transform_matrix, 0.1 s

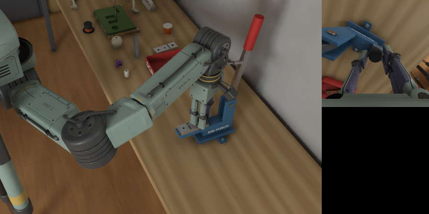R 599 -337 83, 0 0 -100, -97 -25 0, 35. Base. Camera -2 -875 927, 45 54 -71, 78 -63 1
matrix: 0.249 -0.968 -0.003 0.599 -0.968 -0.249 -0.002 -0.337 0.001 0.003 -1.000 0.083; gripper: 0.035
base: 0.000 0.000 0.000

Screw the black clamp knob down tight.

matrix: 0.232 -0.973 -0.003 0.599 -0.973 -0.232 -0.002 -0.337 0.001 0.003 -1.000 0.083; gripper: 0.022
